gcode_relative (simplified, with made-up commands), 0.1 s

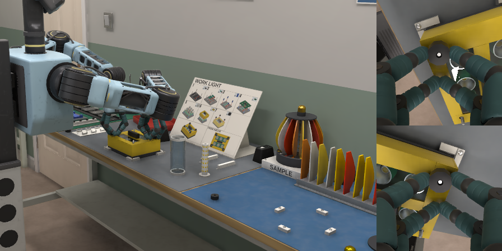R 485 -23 73, 0 0 -100, 32 -95 0, 18, tips 19 -16 130, 19 19 131, -19 6 127, -19 -5 127. L 398 100 75, 0 0 -100, 95 -30 0, 18, tips 19 17 131, 19 -18 131, -19 -4 127, -19 7 127. Base. Camera -575 -1484 604, 62 74 -26, 77 -64 2

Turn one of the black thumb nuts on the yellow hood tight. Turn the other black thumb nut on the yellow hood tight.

T1 G91 G1 X0.4 Y2.5 Z0.4 A-0.1 B0.1 C-8.1 S4.0
T2 G91 G1 X-2.0 Y1.7 Z0.0 A0.1 B-0.1 C-8.2 S3.5
